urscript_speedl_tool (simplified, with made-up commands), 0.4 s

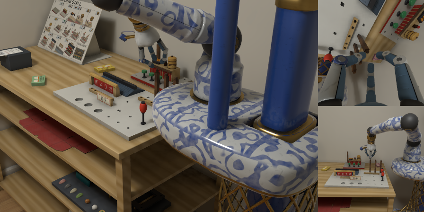R -6 467 1369, 30 91 29, 67 -41 62, 28, tips 0 -22 147, 19 11 146, -19 11 147. Base. Camera 647, 1 43 90, 100 -1 0

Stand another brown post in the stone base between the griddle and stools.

speedl(in_tool([-0.006, -0.013, 0.013, 0.00, 0.00, 0.00]), a=5)
rq_move(204)
set_thumb([0.000, 0.000, 0.000])
set_index([0.000, 0.000, 0.000])
set_middle([0.000, 0.000, 0.000])
set_base([0.000, 0.000, 0.000])
